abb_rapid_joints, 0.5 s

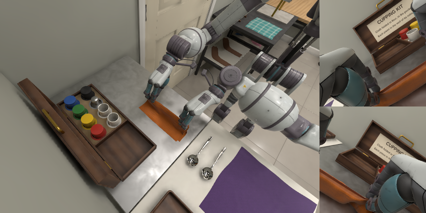R joints 1 28 7 122 25 -54 7, 589 -357 66, 36 2 -93, 93 6 36, 0, tips 22 46 154, 30 65 155, 6 60 154. L joints 59 15 -85 109 -8 -90 82, 587 -172 65, 36 -2 -93, -93 6 -36, 0, tips 21 -45 154, 31 -64 155, 6 -63 155. Torso joints 554. Base. Camera 931 -65 674, -45 -32 -83, -68 73 8
T_ROB_R: MoveAbsJ [1.1,28.4,7.2,121.7,25.3,-54.1,6.6], vmax, fine, tool0;
T_ROB_R: g_MoveTo 0.0;
T_ROB_R: Set_thumb [21.8,46.2,154.2];
T_ROB_R: Set_index [29.6,64.9,155.2];
T_ROB_R: Set_middle [6.0,60.3,154.3];
T_ROB_L: MoveAbsJ [58.5,15.2,-84.7,108.9,-8.2,-89.9,82.4], vmax, fine, tool0;
T_ROB_L: g_MoveTo 0.0;
T_ROB_L: Set_thumb [21.1,-44.9,153.7];
T_ROB_L: Set_index [31.0,-64.5,154.8];
T_ROB_L: Set_middle [6.2,-63.3,154.8];
Set_torso [553.8];
Set_base [0.0,0.0,0.0];

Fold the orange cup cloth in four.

T_ROB_R: MoveAbsJ [-6.9,28.0,9.0,124.6,25.4,-52.8,6.4], vmax, fine, tool0;
T_ROB_R: Set_thumb [23.7,66.8,147.3];
T_ROB_R: Set_index [28.9,51.6,150.0];
T_ROB_R: Set_middle [5.9,55.1,151.5];
T_ROB_L: MoveAbsJ [54.8,15.0,-87.1,111.5,-9.4,-93.2,83.6], vmax, fine, tool0;
T_ROB_L: Set_thumb [23.0,-65.6,146.8];
T_ROB_L: Set_index [29.5,-52.3,149.9];
T_ROB_L: Set_middle [6.5,-56.8,151.7];
Set_base [0.1,0.0,0.0];
